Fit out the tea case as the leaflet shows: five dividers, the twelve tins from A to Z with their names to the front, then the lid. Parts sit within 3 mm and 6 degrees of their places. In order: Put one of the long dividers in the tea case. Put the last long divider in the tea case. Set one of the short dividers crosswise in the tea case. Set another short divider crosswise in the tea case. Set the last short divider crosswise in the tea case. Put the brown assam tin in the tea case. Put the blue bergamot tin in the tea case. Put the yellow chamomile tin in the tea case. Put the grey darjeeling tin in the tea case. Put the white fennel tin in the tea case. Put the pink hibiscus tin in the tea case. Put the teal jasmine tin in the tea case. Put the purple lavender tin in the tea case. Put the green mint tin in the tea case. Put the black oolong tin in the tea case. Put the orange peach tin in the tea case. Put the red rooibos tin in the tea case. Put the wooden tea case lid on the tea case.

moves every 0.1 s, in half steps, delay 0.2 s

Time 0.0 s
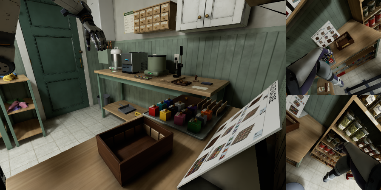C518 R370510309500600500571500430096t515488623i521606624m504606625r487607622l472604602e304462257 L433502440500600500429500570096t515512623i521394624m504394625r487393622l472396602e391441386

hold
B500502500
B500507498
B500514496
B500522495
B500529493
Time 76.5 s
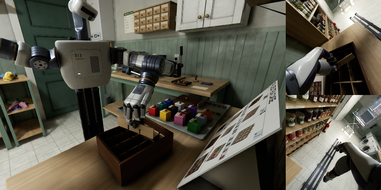C518 R374510332500600500443500418096t515488623i521606624m504606625r487607622l472604602e310481375 L489566355500600495555504583001t516462625i524446626m507446626r490457557l478458552e534530451

L500534500500504500500
L500526500500508500500
L500516500500520500500
L500508500500530500500
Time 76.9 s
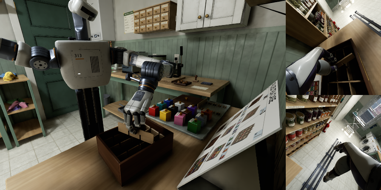C518 R374510332500600500443500418096t515488623i521606624m504606625r487607622l472604602e310481375 L489573355501600495557503582001t516462625i524446626m507446626r490457557l478458552e533532452

L500502500500536500500
L500500500500532500500
L500500500500522500500i499504499m499506497
L500500500500512500500
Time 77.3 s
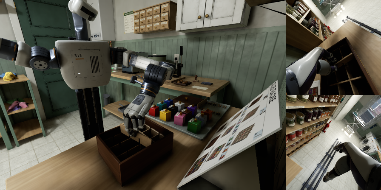C518 R374510332500600500443500418096t515488623i521606624m504606625r487607622l472604602e310481375 L489574355500600495572503569001t516462625i524446626m507446626r490457557l478458552e531534449

hold
hold
hold
hold
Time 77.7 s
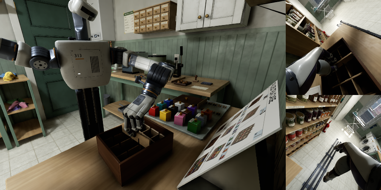C518 R374510332500600500443500418096t515488623i521606624m504606625r487607622l472604602e310481375 L489574355499600495577504563001t516462625i524446626m507446626r490457557l478458552e531534448

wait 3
L500500500503502500500
L501500499504504498500
L500502497504506498500
L499506499504506498500
L500510500t500491497m499504498
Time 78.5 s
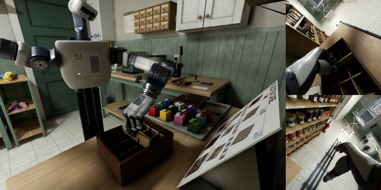C518 R374509332500600500443500418096t515488623i521606624m504606625r487607622l472604602e310481375 L489574355500600497578502562001t516462625i524446626m507446626r490457557l478458552e530534447

L501512501
L501512501
L500508500
hold
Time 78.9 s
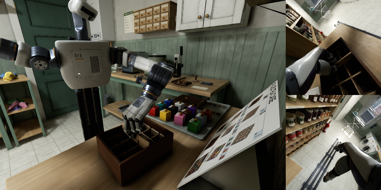C518 R374510332500600500443500418096t515488623i521606624m504606625r487607622l472604602e310481375 L489576355500600498580501560001t515462625i524446626m506446626r490457557l478458552e529534446

L500506500
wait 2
L500502500
L500496500
L500492500
